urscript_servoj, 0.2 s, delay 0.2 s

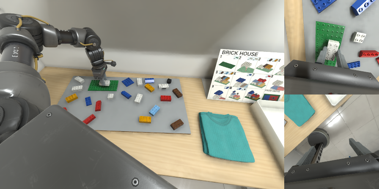R joints 166 63 -139 140 -84 36 155, 313 -414 337, 0 0 -100, 0 -100 0, 110. L joints 99 65 -122 88 -66 5 -130, 466 549 66, 0 -1 -100, -89 -45 1, 30. Torso joints 765. Base. Head 32 51. Camera 115 40 636, 53 33 -78, 53 -85 0
servoj([2.8998, 1.0986, -2.4203, 2.4427, -1.4637, 0.6234, 2.7060]) # right
rq_move(0) # right
servoj([1.7272, 1.1331, -2.1347, 1.5356, -1.1518, 0.0895, -2.2725]) # left
rq_move(185) # left
set_torso([0.765])
set_base([0.000, 0.000, 0.0000])
set_head([0.5579, 0.8910])

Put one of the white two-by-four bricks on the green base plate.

servoj([2.8996, 1.0969, -2.4199, 2.4417, -1.4635, 0.6245, 2.7059]) # right
servoj([1.7215, 1.1676, -2.1777, 1.3897, -1.1233, 0.1431, -2.3837]) # left
rq_move(255) # left
